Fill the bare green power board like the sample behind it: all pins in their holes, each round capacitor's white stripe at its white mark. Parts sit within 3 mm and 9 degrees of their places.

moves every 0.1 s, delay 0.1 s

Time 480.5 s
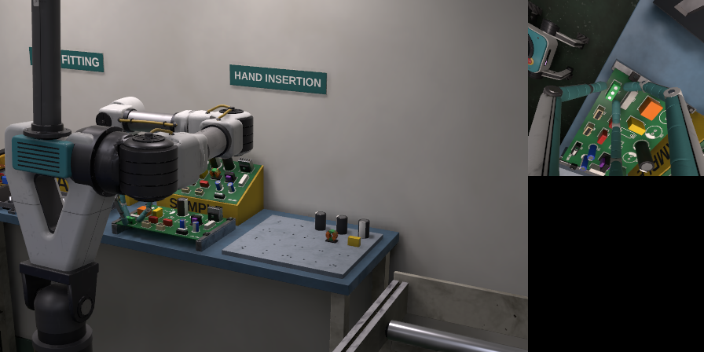C518 R410693758500600500544500590031t500476699i518511699m482511699e480617698

hold
R498499499
R498497498
R498489498
R503480497t500499500i502501500m498501500
R521476495
R544477491e537487483
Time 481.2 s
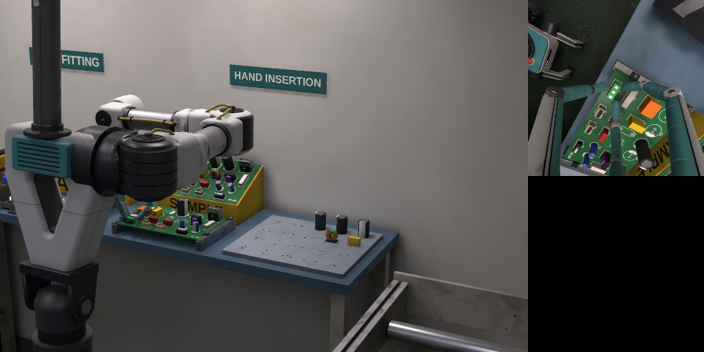C518 R410690758500600500544500590030t500478699i518511699m482511699e480616698

R566484487e552490474
R579491484e560494466
R585496482e561498461
R587498482e559500457
R587498482e555500455
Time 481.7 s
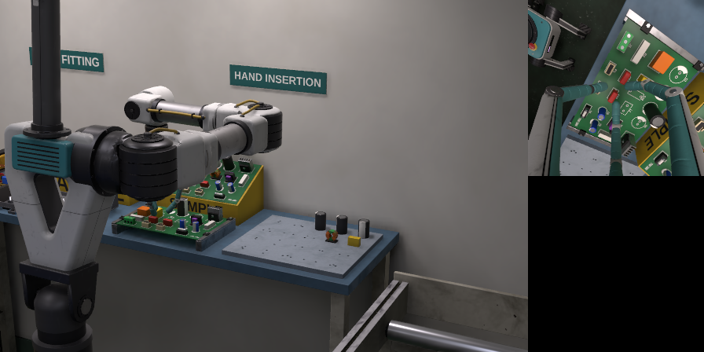C518 R433685753500600500544500590033t500477699i520512699m480512699e498613688

R587499482e551500453
R587499482500501499500e547500451
R588499482e542500452
R588499482e537500453
R588499482e533500453
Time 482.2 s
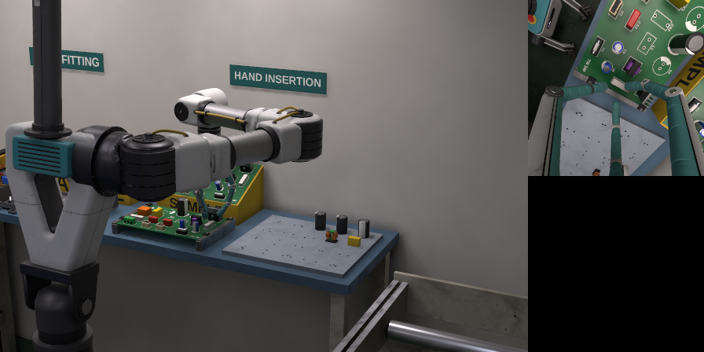C518 R467685747500600501545500589033t500477699i520512699m480512699e519612670

R588499482e529500455
R588498482e525500457
R588499482e522500459
R588498482
R588499482
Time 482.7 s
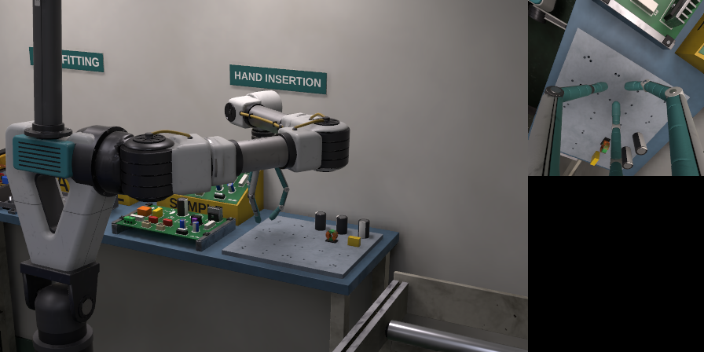C518 R502685740500600500545500589033t500477699i520512699m480512699e530612652

R587498482
R587499482500501499500e509500476
R587499482e507499482
R584501482e504500488
R577505483e502503492
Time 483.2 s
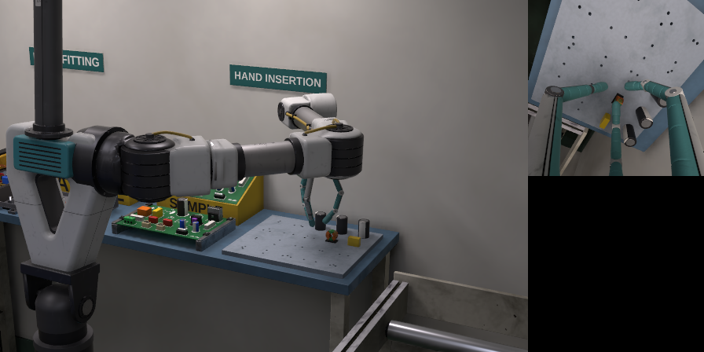C518 R536685734499600500545500589033t500477699i520512699m480512699e535612641

R555511488e500506497
R532516492e500508501
R513514496
hold
hold
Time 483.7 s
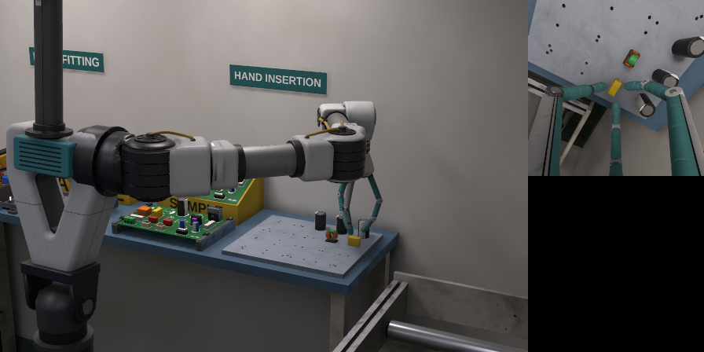C518 R557689729499600500546500589033t500477699i520512699m480512699e536614639

hold
hold
R498506501
R498512501
R498515501
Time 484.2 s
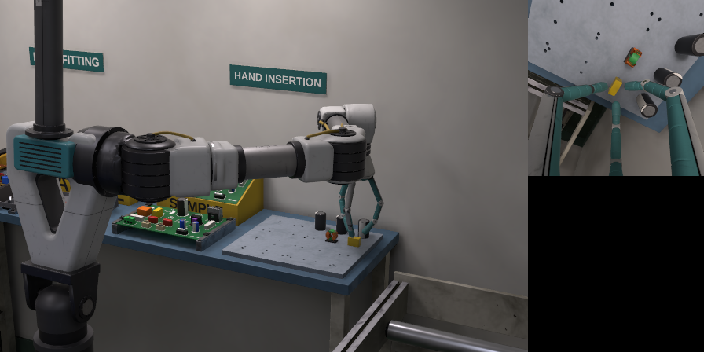C518 R558690729500600500546500589033t500477699i520512699m480512699e536614639

R499513500
R499508499
Rt500502500i498499500m502499500
Rt500505500i496497500m504498500
R498499500
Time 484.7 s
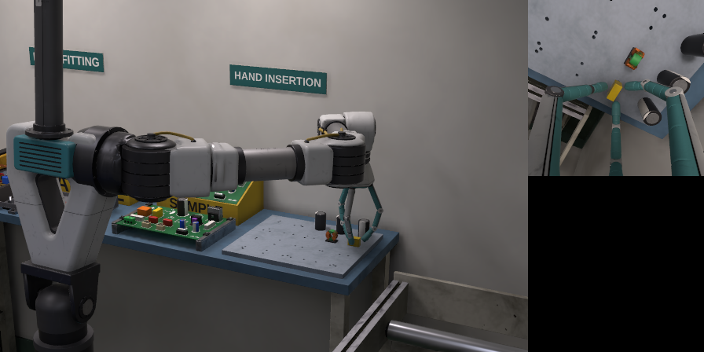C518 R558695729500600500546500589032t500478699i520512699m480512699e536616639

Rt500505500i496498500m504498500
Rt500505500i496498500m504498500
Rt500505500i496498500m504498500
Rt500499500i500499500m504497500
Rt500499500m504497500
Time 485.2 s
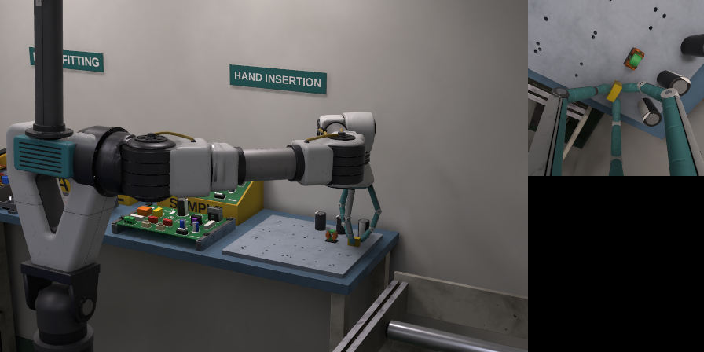C518 R558695729500600500546500589020t500485700i514509700m486509700e536616639

Rm504496500
Rt500503499i498499499m501498499
Rt500513496i485492495m512492495
Rt500523491i474485488m524485487
Rt500528488i469481484m532480482
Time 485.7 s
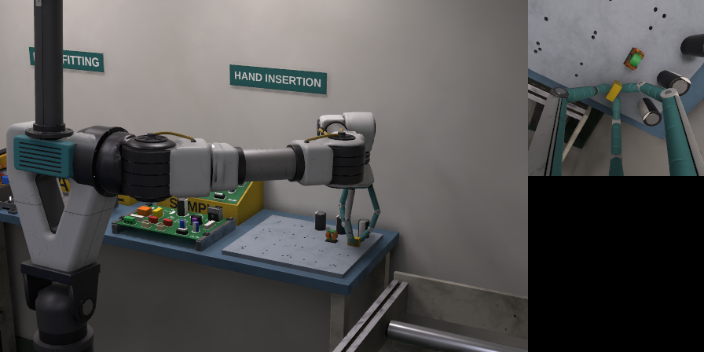C518 R558695729500600500546500589016t500484699i512508699m489507699e536616639

Rm527481485
R499497499t500527489i475481486m526480485
R499492499
R498484499
R494469501
